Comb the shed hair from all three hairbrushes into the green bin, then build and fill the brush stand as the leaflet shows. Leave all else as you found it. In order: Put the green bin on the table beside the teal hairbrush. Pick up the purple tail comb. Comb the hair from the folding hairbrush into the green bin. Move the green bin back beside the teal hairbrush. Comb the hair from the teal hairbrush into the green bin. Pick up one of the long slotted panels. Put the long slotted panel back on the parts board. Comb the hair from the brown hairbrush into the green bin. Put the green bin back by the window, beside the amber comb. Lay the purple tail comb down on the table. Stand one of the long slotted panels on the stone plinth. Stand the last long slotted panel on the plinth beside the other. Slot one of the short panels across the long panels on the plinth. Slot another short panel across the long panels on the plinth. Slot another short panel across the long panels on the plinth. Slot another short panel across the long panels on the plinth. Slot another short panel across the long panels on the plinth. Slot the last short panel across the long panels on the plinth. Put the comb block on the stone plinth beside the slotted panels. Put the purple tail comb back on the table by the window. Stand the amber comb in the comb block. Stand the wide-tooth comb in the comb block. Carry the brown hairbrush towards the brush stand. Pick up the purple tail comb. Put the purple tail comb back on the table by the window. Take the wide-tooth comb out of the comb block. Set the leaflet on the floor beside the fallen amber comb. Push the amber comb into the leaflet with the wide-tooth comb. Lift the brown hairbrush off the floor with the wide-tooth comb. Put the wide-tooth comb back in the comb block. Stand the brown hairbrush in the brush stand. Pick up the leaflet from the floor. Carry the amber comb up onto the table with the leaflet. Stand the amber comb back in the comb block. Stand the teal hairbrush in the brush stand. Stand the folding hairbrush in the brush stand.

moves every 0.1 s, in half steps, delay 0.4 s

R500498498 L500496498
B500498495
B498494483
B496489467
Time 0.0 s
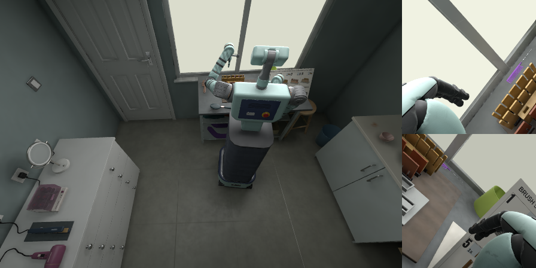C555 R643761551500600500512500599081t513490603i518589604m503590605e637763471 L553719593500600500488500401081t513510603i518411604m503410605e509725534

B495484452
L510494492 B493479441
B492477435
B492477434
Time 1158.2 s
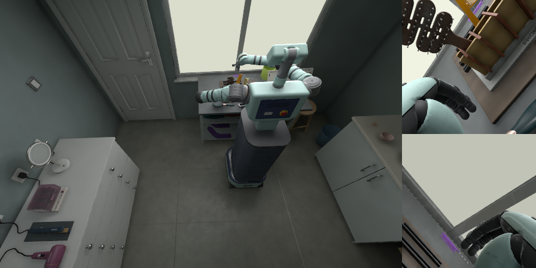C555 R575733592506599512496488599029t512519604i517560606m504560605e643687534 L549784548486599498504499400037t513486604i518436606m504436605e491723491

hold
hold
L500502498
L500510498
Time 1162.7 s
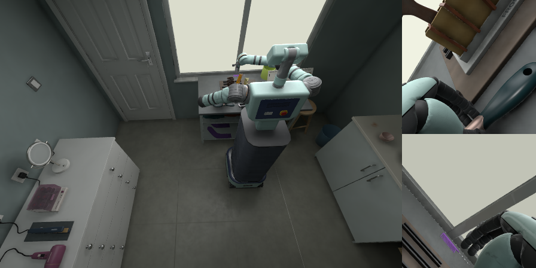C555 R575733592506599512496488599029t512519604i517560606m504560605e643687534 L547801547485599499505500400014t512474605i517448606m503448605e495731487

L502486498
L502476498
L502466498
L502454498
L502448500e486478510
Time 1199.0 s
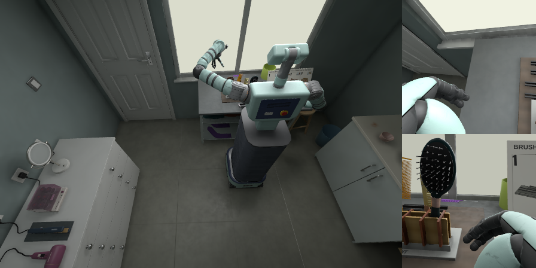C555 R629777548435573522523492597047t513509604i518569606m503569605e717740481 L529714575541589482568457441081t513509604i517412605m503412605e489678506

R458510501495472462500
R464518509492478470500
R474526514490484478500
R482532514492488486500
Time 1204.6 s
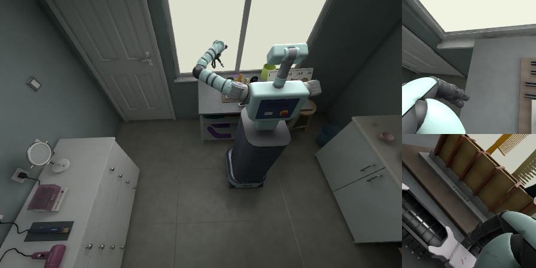C555 R608798547484599496476500597026t513519604i518557606m503558605e692740507 L529714575541589482568457441081t513509604i517412605m503412605e489678506

R502476498e502492506
R502486498
hold
hold
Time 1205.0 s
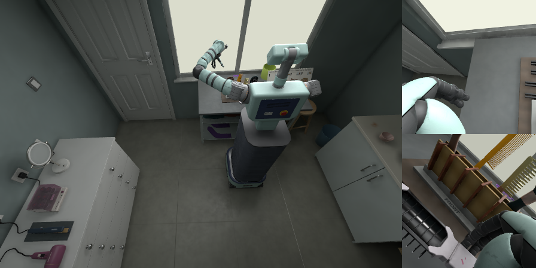C555 R608788547484599496476500597026t513519604i518557606m503558605e694737509 L529714575541589482568457441081t513509604i517412605m503412605e489678506

hold
hold
hold
R500498500
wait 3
R502486498498500504500 L504484496504506502500t500495501i500507501m500505500
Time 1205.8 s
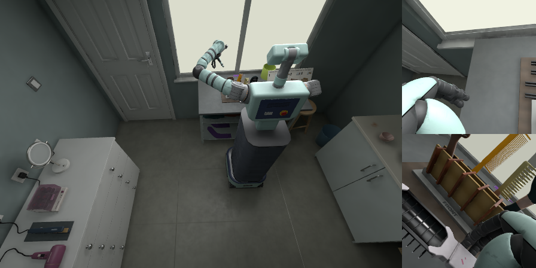C555 R608787547484599496476500597026t513519604i518557606m503558605e695736510 L529714575541589482568457441081t513509604i517412605m503412605e489678506

R504472498496498508500 L506470494510512504500t500489501i500512501m500511500
R506452500494496512500 L510448490516520508500t500494500i500506500m500511499
R506434502492494516500 L512430486522528512500t500496500i500503500m500504500
R506422504488492520500e534452523 L514416484528532512500t500497500i500502500m500503500
R508416504486492522500 L516410484532536515500i500502500m500501500
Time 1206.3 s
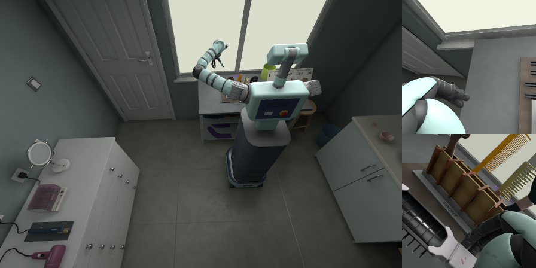C555 R608786547483598496476500597026t513519604i518557606m503558605e695736510 L529713575540590482568458439081t513508604i517414605m503413605e488678506

R508412506486492524500 L514406484532538517500t500493501i500504500m500503500
R506410506486490524500 L514406484532540515500t500500499i500499500m501500500
R506410506486490524500 L514406482532540515500t500496500i500502500m500502500
R508410506486490524500 L514408482532538515500t500502500i501500500m500499500e496492490
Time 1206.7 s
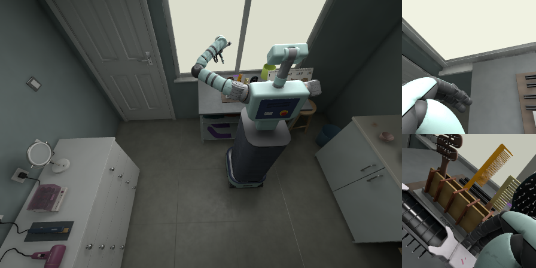C555 R609773547472595488472504596026t513519604i518557606m503558605e701729513 L531700573530595491557474422065t513500605i517422606m503423605e487674502

R506410504486490524500 L514408482532538515500t500501500e500498498
R506412504486492522500 L514408484532538515500m500499500
R506412506486492522500 L514408484532538515500
R506412506486490524500 L514410482532538515500
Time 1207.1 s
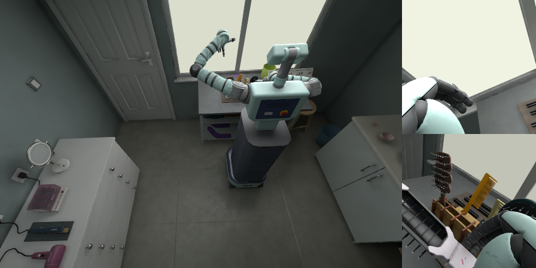C555 R610754548457587476464508593026t513519604i518557606m503558605e709718516 L533680571518598508532502405059t513496605i517424606m504425605e485669498

R506412504486490524500 L514412482534538515500i499500500
R504414506486492524500 L516420484534540515500
R496424512486494522500 L520436484532540515500e508522522
R482436518484494522500 L526456486532538515500
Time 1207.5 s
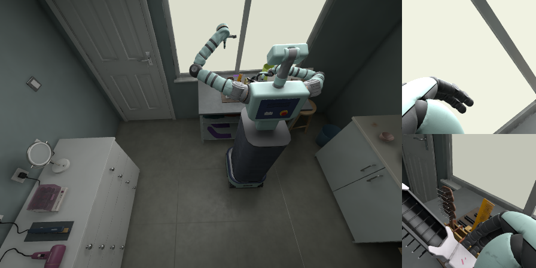C555 R610734549446576464457511589026t513519604i518557606m503558605e714707517 L536660568512595527502527404060t513497605i518425606m503424605e484668497

R464454529484494520500 L532478491532538517500
R449468537484496518500 L536492491532538517500
R439478543484498516500 L538498491532538515500
R433484547484500514500 L538502491532540515500
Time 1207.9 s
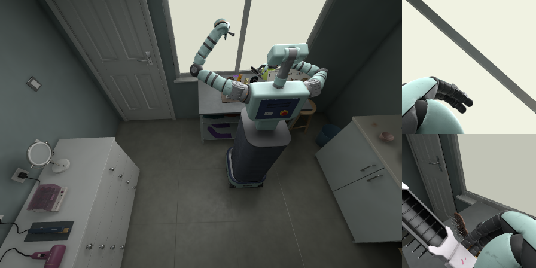C555 R610716551436561453449512585026t513519604i518557606m503558605e715701518 L540643565512587547470548418060t513497605i517425606m503424605e485670499

R429486547484500514500 L536508489532540515500
R429486545484500514500 L534518491532538515500e531568535
R433492543486500514500 L526536492532540517500e534582529
R439500541488502516500 L516554494532540517500e534594517
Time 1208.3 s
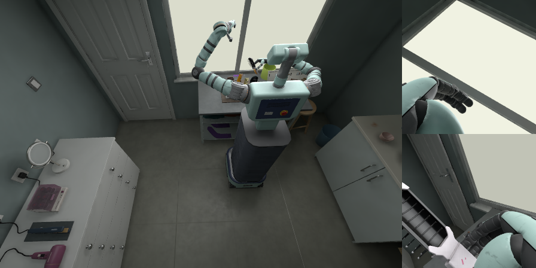C555 R602708558432547445444515582026t513519604i518557606m503558605e704703526 L546640564517577561446559440060t513497605i517425606m503424605e488679505

R451514531492502516500 L510568494532538517500e536602505
R468534519496502514500 L506580494532538517500
R484554506500504514500 L504586494532540517500
R498564496504504514500 L504588496532540517500
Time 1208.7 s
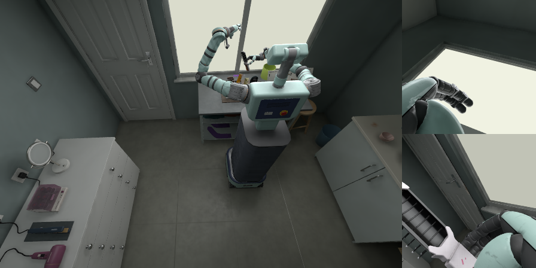C555 R584705570428530437441520578026t513519604i518557606m503558605e685706533 L555644563531562572424562480060t513497605i517425606m503424605e493694511

R504554494506502510500 L506586498532540517500e538568487
R504538494504502506500 L504586498532540519500e534556489
R502520496502502504500 L502586498530538518500
R500506496 L502584498530538516500
